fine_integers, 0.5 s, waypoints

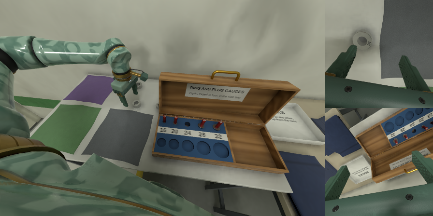R 295 -199 500, 12 1 -99, 0 100 1, 110. L 419 309 102, 0 1 -100, -100 0 0, 75. Base. Head 23 52. Camera 146 30 479, 57 24 -78, 39 -92 0
29490,-19865,50000,-5,30177,94,11000,41879,30904,10232,-22136,22150,124,7527,0,0,0,3982,9010

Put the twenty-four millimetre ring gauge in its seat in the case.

29517,-19899,49986,-5,30182,94,11000,45938,31960,6094,-24782,19371,92,7527,-4,1,0,3969,9029
